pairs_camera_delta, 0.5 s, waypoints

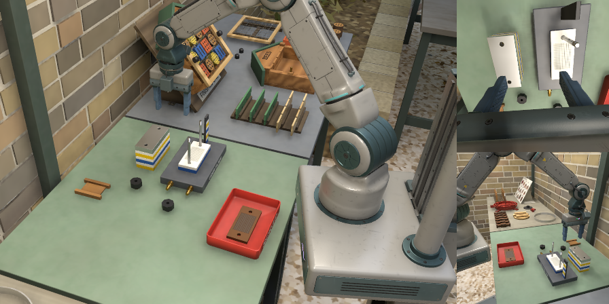R -159 -126 1423, -4 80 60, 95 21 -22, 75. Base. Camera 944, 5 -80 -60

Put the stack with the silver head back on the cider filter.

position x=-63 y=+39 z=+54 rotation rx=-0.3 ry=+0.3 rz=+0.4 | base forward=+0 left=+0 turn_left=+0.0
